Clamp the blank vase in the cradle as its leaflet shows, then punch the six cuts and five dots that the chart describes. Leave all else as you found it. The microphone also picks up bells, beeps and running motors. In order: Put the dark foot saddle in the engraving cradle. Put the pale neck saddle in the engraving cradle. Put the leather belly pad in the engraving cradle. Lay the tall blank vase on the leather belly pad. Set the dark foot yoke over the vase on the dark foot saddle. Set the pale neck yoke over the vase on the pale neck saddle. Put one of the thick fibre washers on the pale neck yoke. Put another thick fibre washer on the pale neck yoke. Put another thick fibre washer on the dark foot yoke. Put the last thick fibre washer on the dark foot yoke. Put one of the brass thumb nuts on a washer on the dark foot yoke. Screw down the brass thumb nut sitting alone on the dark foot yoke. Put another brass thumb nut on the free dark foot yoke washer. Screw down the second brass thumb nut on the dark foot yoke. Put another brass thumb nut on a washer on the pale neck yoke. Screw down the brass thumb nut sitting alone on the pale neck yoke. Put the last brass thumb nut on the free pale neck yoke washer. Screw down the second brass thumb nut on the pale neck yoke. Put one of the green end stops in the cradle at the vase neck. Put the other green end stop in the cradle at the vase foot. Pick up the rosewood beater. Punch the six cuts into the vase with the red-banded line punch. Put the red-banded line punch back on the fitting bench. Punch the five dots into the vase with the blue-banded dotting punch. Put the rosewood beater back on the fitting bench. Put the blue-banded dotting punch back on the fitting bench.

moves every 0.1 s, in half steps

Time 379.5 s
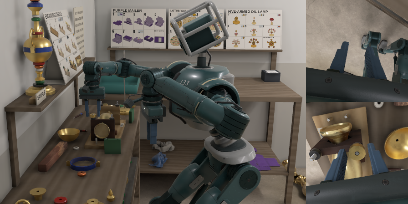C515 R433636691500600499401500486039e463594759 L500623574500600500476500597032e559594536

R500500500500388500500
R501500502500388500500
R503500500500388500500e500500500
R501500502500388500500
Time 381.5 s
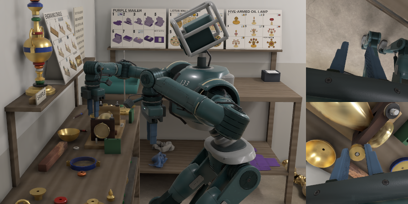C515 R433636692500600500573500431028e463596759 L500623574500600500476500597032e558594536

R500500500500602500500
R499500498500610500500
R499500498500612500500
R499500498500610500500e501490502
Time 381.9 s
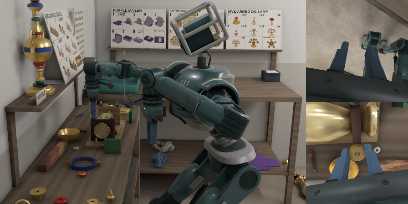C515 R434636691500600500506500400028e463596759 L500623574500600500476500597032e558594536

R498500501500612500500
R498500501500612500500
R498500501500612500500
R498500501500612500500
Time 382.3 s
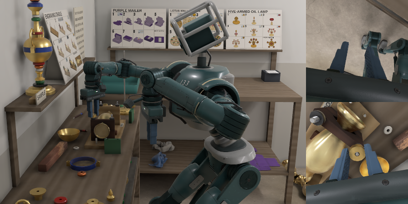C515 R434636691500600499432500427028e463595759 L500623574500600500476500597032e559594536

R498500501500612500500
R497500503502610499500
R497498503502612499500e501492502
R500498503503610500500
